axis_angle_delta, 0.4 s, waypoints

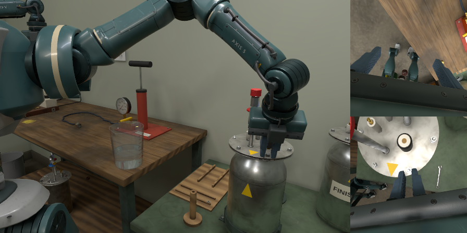R -64 -694 983, 38 -14 -91, -37 -93 -1, 14. L 483 27 1175, 0 0 -100, 0 -100 0, 110. Base. Camera -553 -408 1231, 95 -11 -29, -11 -99 0

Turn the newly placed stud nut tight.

right position: 2.1 -1.0 0.0; rotation: -0.89 -0.38 -0.26 0.4
left position: 0.1 0.0 -0.1
base: 0.0 0.0 0.0
